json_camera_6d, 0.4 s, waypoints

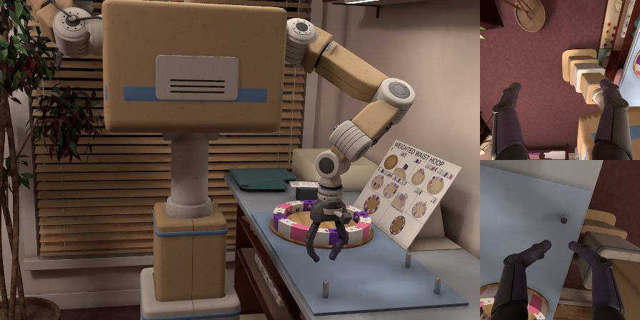R 209 236 1288, -5 97 24, -94 4 -33, 27, tips 0 -22 146, 0 22 147. L -459 -285 1538, -4 97 23, 98 -1 21, 126, tips 0 75 146, 0 -74 147. Base. Camera 1390, 4 -97 -23
{"right": {"position": [0.209, 0.236, 1.288], "rotation": [0.330, 0.238, -0.913, -0.943, 0.036, -0.332], "gripper": 0.027, "thumb": [0.000, -0.022, 0.146], "index": [0.000, 0.022, 0.147]}, "left": {"position": [-0.459, -0.285, 1.538], "rotation": [-0.210, -0.234, 0.949, 0.977, -0.014, 0.213], "gripper": 0.126, "thumb": [0.000, 0.075, 0.146], "index": [0.000, -0.074, 0.147]}, "base": [0.000, 0.000, 0.000]}

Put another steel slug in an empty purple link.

{"right": {"position": [0.214, 0.260, 1.262], "rotation": [0.276, 0.238, -0.931, -0.961, 0.034, -0.276], "gripper": 0.027, "thumb": [0.000, -0.021, 0.146], "index": [0.000, 0.022, 0.147]}, "left": {"position": [-0.459, -0.285, 1.537], "rotation": [-0.210, -0.236, 0.949, 0.977, -0.014, 0.213], "gripper": 0.126, "thumb": [0.000, 0.075, 0.146], "index": [0.000, -0.074, 0.147]}, "base": [0.000, 0.000, 0.000]}
